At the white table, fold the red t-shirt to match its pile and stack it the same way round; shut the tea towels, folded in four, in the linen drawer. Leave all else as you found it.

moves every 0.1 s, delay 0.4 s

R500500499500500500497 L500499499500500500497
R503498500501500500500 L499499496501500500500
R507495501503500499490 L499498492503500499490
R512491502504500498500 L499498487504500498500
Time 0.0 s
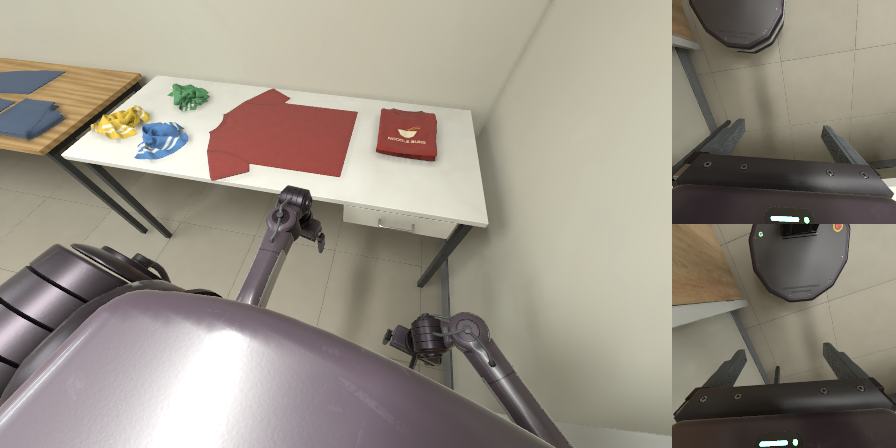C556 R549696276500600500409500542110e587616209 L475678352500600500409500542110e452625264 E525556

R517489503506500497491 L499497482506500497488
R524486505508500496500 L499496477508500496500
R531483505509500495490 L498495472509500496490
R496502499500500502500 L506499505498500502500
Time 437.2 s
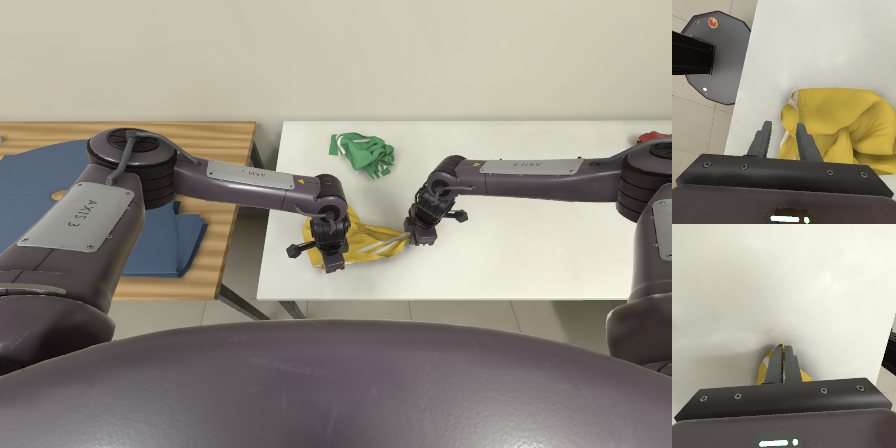C560 R559675336500600500504500400002e601558298 L496670316500600501474499597035e431566310 E500560

L499510499
L499507499
L499505499
hold
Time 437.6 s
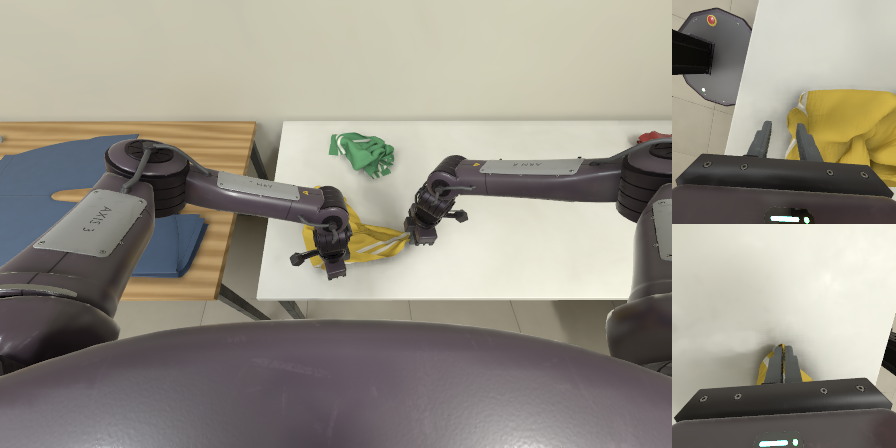C560 R559675336500600500504500400002e601558298 L497677314500600501474499597035e433570309 E500560

hold
hold
L499500499
L499500499500500500495
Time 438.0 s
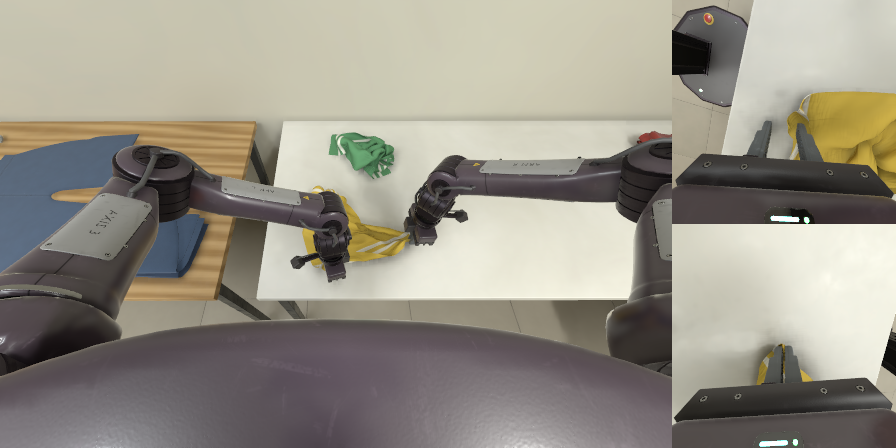C560 R559675336500600500504500400002e601558298 L497680314500600502474498597035e434572309 E500560

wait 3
L499500500500500500497
hold
L499499501500500500496
L499499501
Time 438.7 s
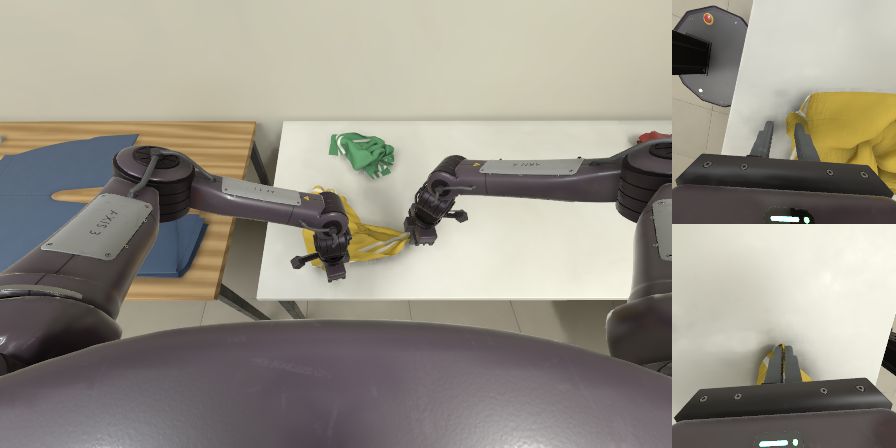C560 R559675336500600500504500400002e601558298 L497680314500600502474498597030e434573309 E500560

L499500501500500499496
L499500501
L498499501500500500496
L498499501
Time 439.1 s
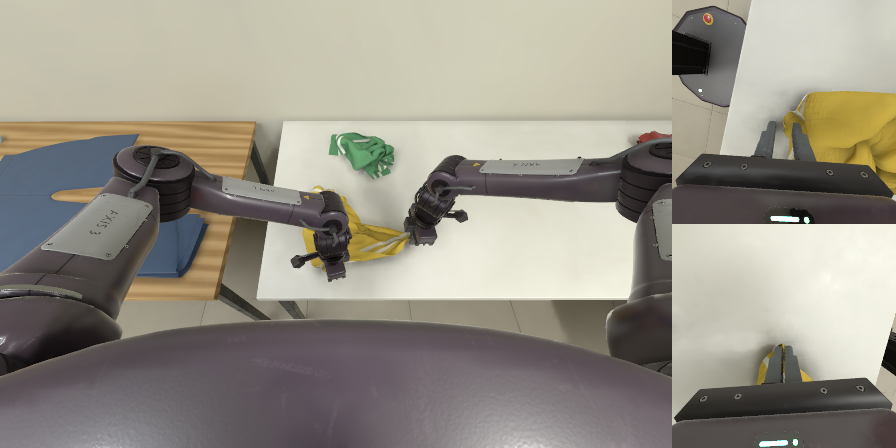C560 R559675336500600500504500400002e601558298 L497680315499600502474498597023e434572309 E500560

L499500501500500500497
L499500501e503498501
L499500501500500500497e502497501
L498500501
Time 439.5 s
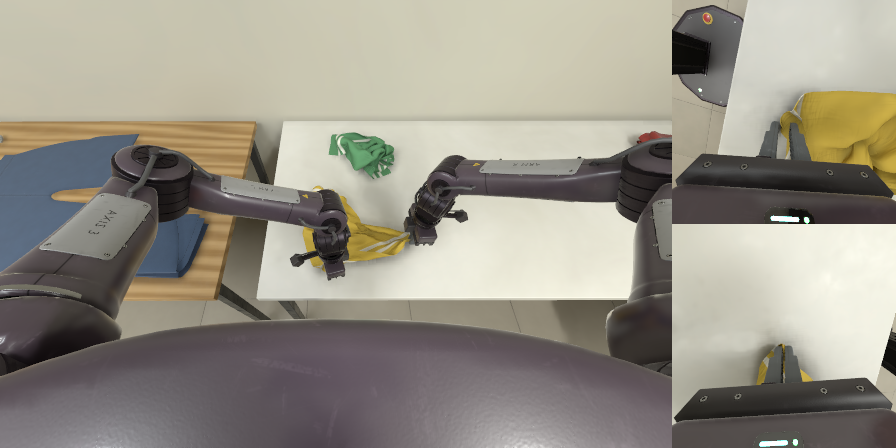C560 R559675336500600500504500400002e601558298 L497680315500600502474498597015e433572309 E500560

L498500501500500500497
L498500502
hold
L499500501
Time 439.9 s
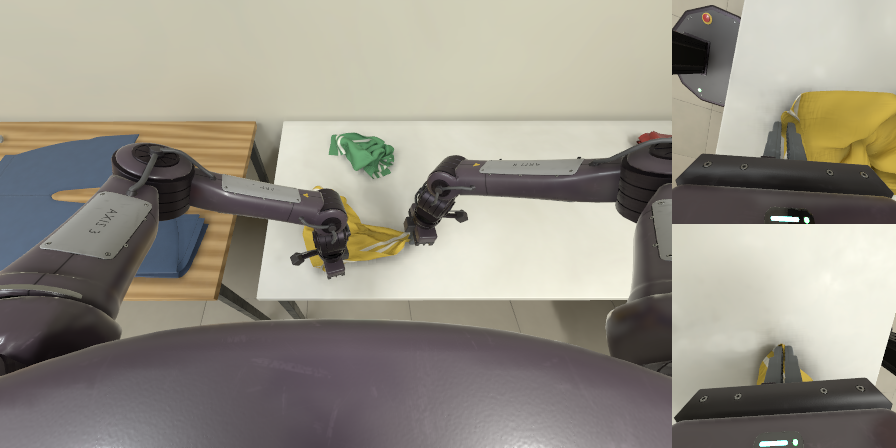C560 R559675336500600500504500400002e601558298 L497680316500600502474498597007e434572309 E500560

L498500501
L498500502
hold
hold
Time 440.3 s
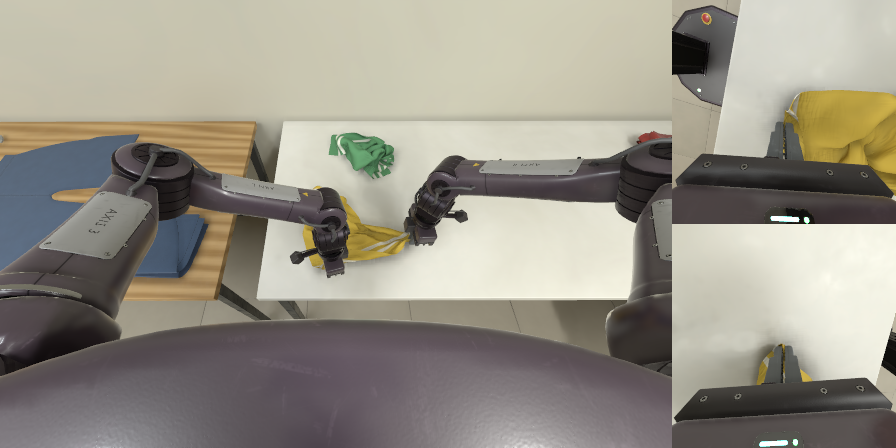C560 R559675336500600500504500400002e601558298 L496680317500600502474498597002e434572309 E500560

hold
hold
R498494499 L498495500500501500500
R496489498 L495489502500502500500
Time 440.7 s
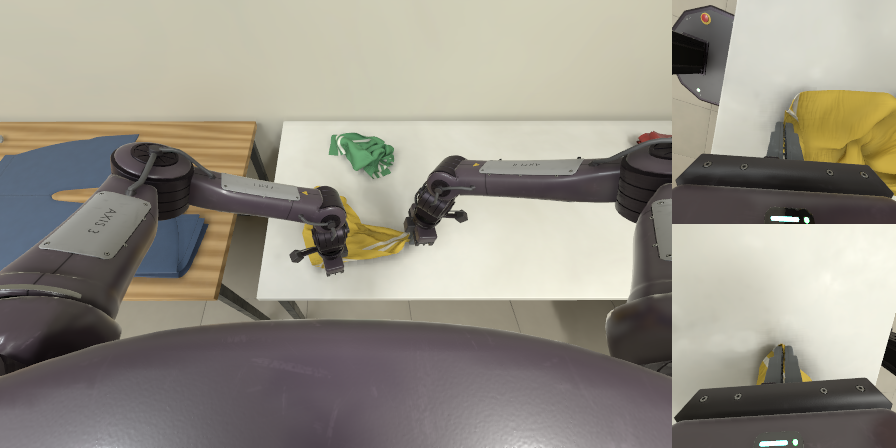C560 R559675336500600500504500400002e601558298 L496680318500600502474498597002e434571309 E500560

R493484498501501500500 L492483504499504500500
R489479498503501500500 L489479505499505500500
R486474498504501500500 L485474507502505500500
R483471498505501500500e502486500 L482470508504506500500
R481470498506501500500e500486501 L480469509505507500500e481474500
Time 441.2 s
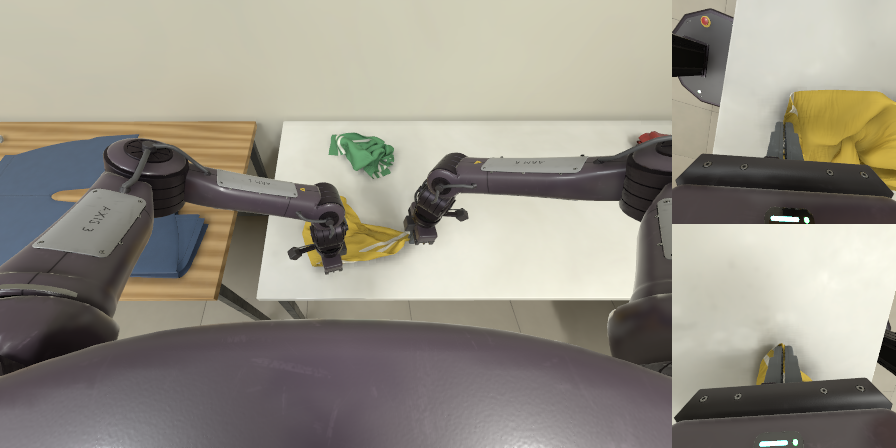C560 R558673336500600500503500400002e601557298 L495677319500600501476499597002e432570309 E500560

R481470499506502500500e499488501 L479469510505507500500e481474498
R482470500506502500500 L479469511505507501500
R482471502507501500500 L480470511506506501500
R482471503508500500500 L480470511507505500500
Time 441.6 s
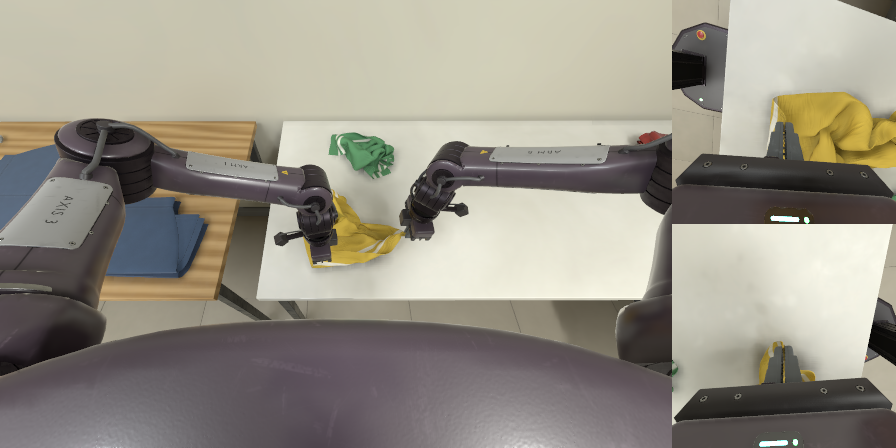C560 R551661336500600507502507400002e604552297 L488665322500600505485495599002e425562310 E500560

R483470505508500500500 L480470512507503500500
R483470507508500500500 L481470513508502501500
R484470507509500500500e492487505 L481470513509501501500
R484470507509500500500e491485505 L481470514509501500500
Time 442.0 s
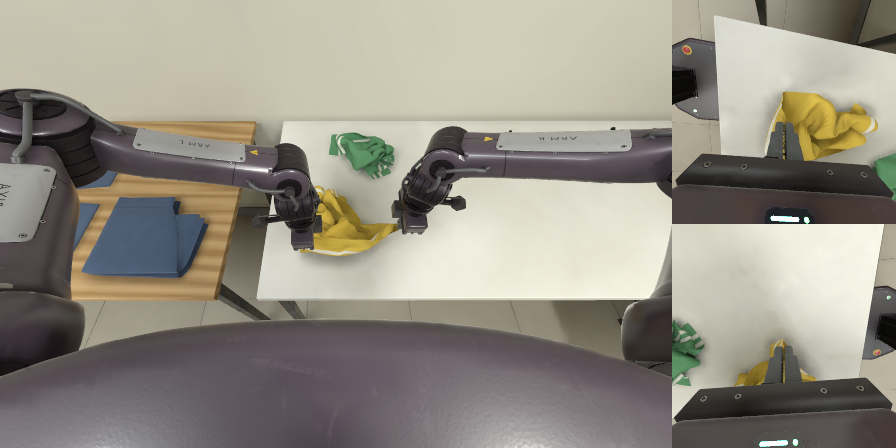C560 R544648337500599517500517401002e604547297 L480652327500599514495486599002e416551308 E500560

R484470507509500500500 L482470514509501500500
R484470508509500500500 L482470514509501501500
R485470509509500500500 L482470514509501501500e483485485
R487470509509500500500 L483470514509501500500e482486483
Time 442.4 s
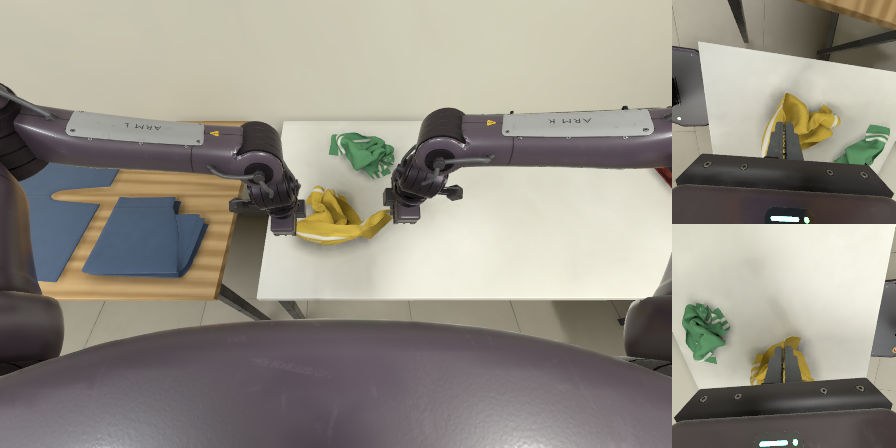C560 R537635340500595530500530405002e602541298 L471639334500597526498474597002e406544303 E500560

R488470509510500500500 L484469514510500500500
R489469510511500500500 L486467514511500501500
R490469511511500500500e489479501 L488467513511500501500
R492469512511500500500e487473499 L489467514511500500500
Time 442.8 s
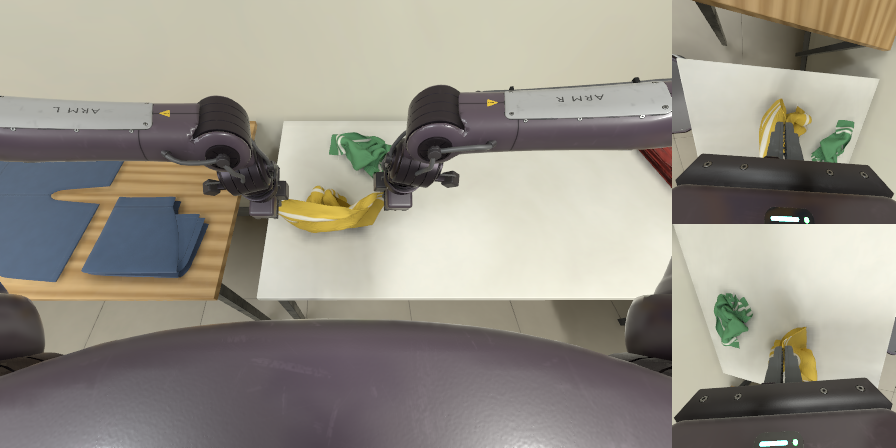C560 R530622344500590543500543410002e599536299 L463625340500592539500461592002e397537296 E500560

R492469511511500500500e488477498 L489467514512500500500
R492469511511500500500e488477497 L490466514512500500500
R493468511511500500500e488477496 L491466513512500500500
R494468512510500500500e491483496 L492465514512500500500
